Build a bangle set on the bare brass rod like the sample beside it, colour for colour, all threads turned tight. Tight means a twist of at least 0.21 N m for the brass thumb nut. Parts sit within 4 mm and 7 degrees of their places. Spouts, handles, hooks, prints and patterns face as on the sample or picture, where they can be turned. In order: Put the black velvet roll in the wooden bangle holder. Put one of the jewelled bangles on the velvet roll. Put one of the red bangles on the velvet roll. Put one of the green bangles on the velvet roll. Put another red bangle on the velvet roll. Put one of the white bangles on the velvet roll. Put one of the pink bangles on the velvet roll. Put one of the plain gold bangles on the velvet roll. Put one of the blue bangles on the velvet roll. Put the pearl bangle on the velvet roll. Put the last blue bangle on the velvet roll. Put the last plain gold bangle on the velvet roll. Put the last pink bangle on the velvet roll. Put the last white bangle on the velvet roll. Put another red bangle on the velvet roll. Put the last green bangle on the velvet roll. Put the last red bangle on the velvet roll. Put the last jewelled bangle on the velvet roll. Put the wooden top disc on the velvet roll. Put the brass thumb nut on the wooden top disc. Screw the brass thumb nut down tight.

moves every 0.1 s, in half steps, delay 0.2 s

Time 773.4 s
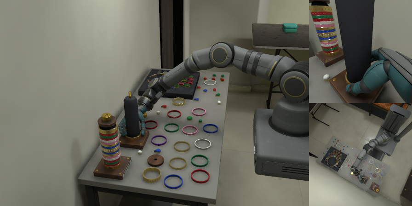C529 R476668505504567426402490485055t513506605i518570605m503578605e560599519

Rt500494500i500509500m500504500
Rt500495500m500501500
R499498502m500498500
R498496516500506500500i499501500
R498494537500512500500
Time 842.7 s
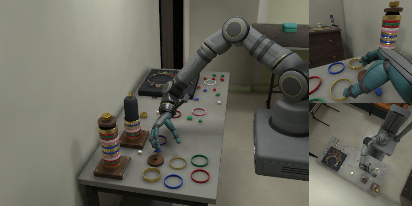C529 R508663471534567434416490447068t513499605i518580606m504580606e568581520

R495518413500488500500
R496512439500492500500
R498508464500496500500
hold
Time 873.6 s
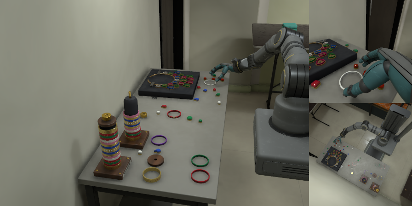C529 R569669627426567490479490597067t513499605i518579606m503580606e622598543

R482524497i500499500m500498500
R492514500t499506500i500493500m500492500
Rt499500500i500501500m500500499
Rt499504500i500498500m500499500
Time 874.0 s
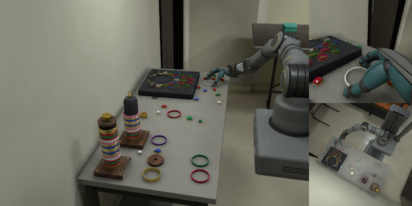C529 R566674626426567490479490597065t514500605i518578606m503578606e620602543

Rt499505500i500498500m500499500
Rm500498500
R498502499
Rt499504500i500498500m500498500
Ri500498500m500497500
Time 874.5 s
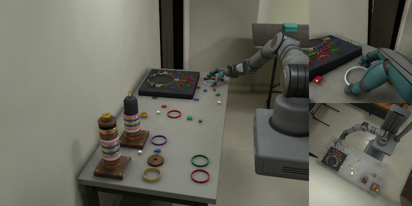C529 R566674626426567490479490597056t514506605i517573606m504576605e620602543

hold
R498500499t499504500i500498500
Rm500496500
hold
R498498499i500499500
R498494499t499504500
R497482497500496500500i500499500m500496500
R493466490502490501500
R478442473502482501500
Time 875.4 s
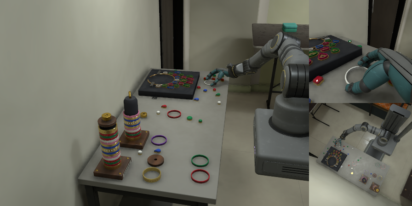C529 R566674626426567490479490597053t514507605i517571606m504575605e620601543

R463422454500474500500
R447410436500468500500
R440412423500464500500
R434418415500464500500
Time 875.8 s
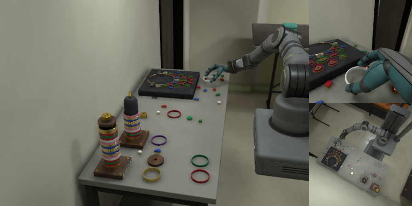C529 R562664621428567483468490594053t513507605i517570606m504575605e620591542

R431424412498464499500
R426430409498464499500
R424434408500464500500
R424438406500466500500
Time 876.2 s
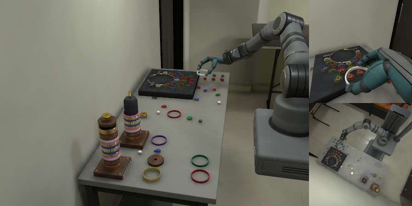C529 R551649606433567468449490585053t513507605i517570606m504575605e617578537

R425442404500466500500
R425444404498466499500
R423446404498464499500
R423448404500464500500t501504500
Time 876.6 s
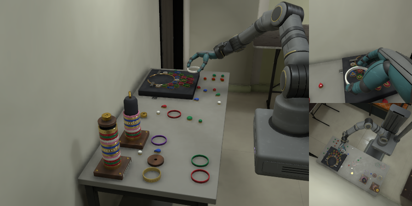C529 R538639589441567455432490573053t513507605i517570606m504575605e612569532

R422452401500464500500
R420454399500464500500
R420456401500466500500
R420458399499466502500
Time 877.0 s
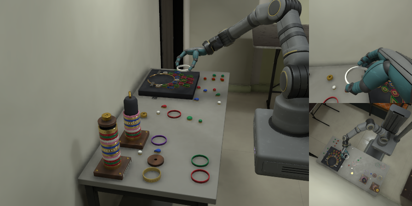C529 R525630571452567444418490557053t514507605i517570606m504575605e607564527

R420462399498466499500
R418464398498466499500
R418468398500466500500
R417472396499466502500
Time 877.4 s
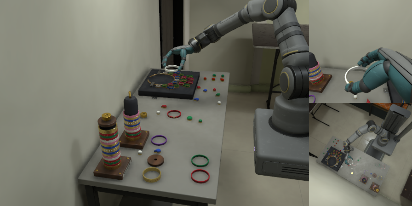C529 R512623553465567435408490539053t514507605i517570606m504575605e600562524

R417476396500464500500
R415482395500466500500
R415486395500466500500
R415494393499466502500
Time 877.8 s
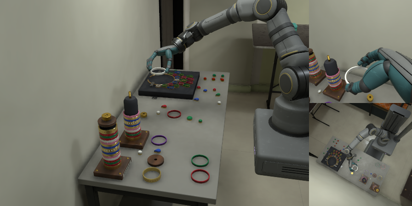C529 R498618534480567429402490518053t514507605i517570606m504575605e591563522

R417502396500466500500
R423510404500470500500
R434514417500474500500
R453514439499482502500
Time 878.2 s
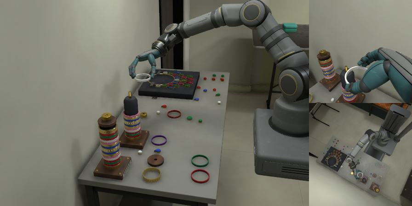C529 R484617516495567426401490497053t514507605i517570606m504575605e578570521

R470512460500488500500
R484506481500494500500
hold
hold
